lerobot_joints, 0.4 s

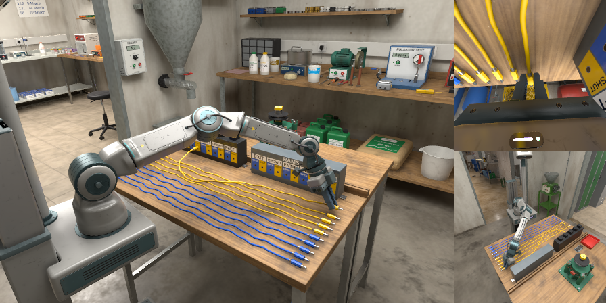R joints 8 74 -48 52 28 47 45, 695 -417 34, 8 -49 -87, 99 16 0, 13. Torso joints 492. Base. Camera -186 -860 664, 61 68 -41, 73 -68 -4
{"j1.pos": 8.1, "j2.pos": 74.0, "j3.pos": -48.4, "j4.pos": 52.3, "j5.pos": 27.8, "j6.pos": 47.1, "j7.pos": 45.4, "grip.pos": 11, "t1.pos": 492.2, "forward.pos": 0.0, "left.pos": 0.0, "turn_left.pos": 0.0}

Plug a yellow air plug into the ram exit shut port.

{"j1.pos": 2.0, "j2.pos": 59.6, "j3.pos": -47.9, "j4.pos": 68.7, "j5.pos": 26.9, "j6.pos": 42.7, "j7.pos": 32.4, "grip.pos": 0, "t1.pos": 492.4, "forward.pos": 0.0, "left.pos": 0.0, "turn_left.pos": 0.0}
